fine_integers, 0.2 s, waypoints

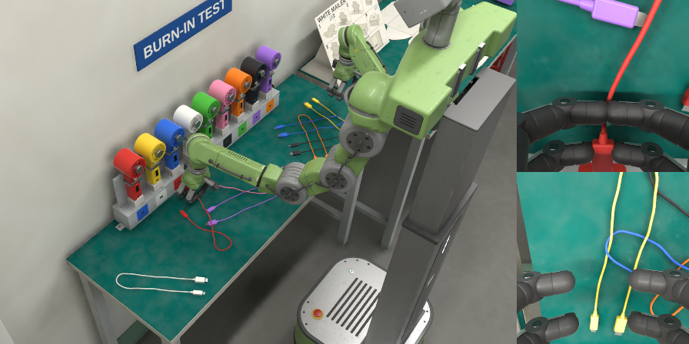R 431 -343 110, 0 0 -100, 1 100 0, 37, tips 18 -27 130, 18 26 130, -18 26 130, -18 -27 130. L 585 317 19, 19 -2 -98, 1 100 -2, 0, tips 19 8 125, 18 -3 124, -18 -14 129, -18 15 129. Base. Camera -351 1248 1531, 40 -55 -73, -79 -61 3
43052,-34347,10982,-138,-31399,-13,3727,1842,-2684,13018,1842,2642,13043,-1842,2643,13043,-1842,-2703,13026,58488,31708,1852,52,29552,-242,0,1851,813,12459,1842,-335,12446,-1842,-1362,12865,-1842,1458,12931,0,0,0

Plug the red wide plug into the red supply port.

43047,-34352,10980,-139,-31398,-32,3762,1842,-2700,13020,1842,2670,13053,-1842,2670,13053,-1842,-2713,13017,59949,31712,1854,51,29526,-241,0,1850,313,12259,1842,665,11746,-1842,838,11465,-1842,-842,11431,-3,2,1
